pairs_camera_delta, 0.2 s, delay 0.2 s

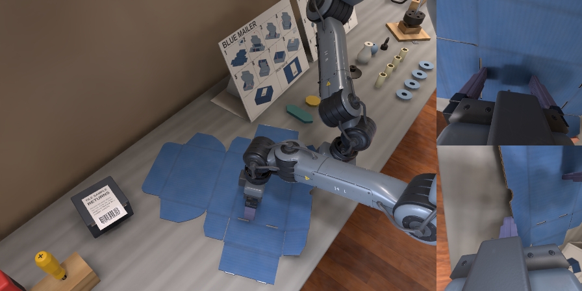R 294 92 968, -24 59 77, -93 -36 -1, 0. L 102 158 950, 0 66 75, 28 -72 63, 94. Base. Camera 1625, -1 -66 -75

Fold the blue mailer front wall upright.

R: position x=-46 y=-25 z=-8 rotation rx=+0.0 ry=-0.1 rz=+0.3 grip=+1 | L: position x=+7 y=+11 z=+6 rotation rx=-0.4 ry=+0.3 rz=-0.2 grip=+1 | base forward=+0 left=+0 turn_left=+0.0
